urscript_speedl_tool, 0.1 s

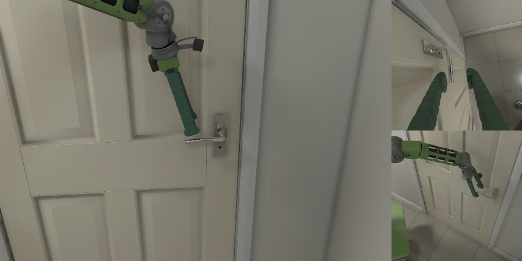R -20 465 1006, 25 95 18, 10 16 -98, 50. Camera 1565, 0 44 90, 100 1 0

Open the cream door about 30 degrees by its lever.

speedl(in_tool([-0.002, -0.002, 0.000, 0.00, 0.00, 0.00]), a=5)
rq_move(164)
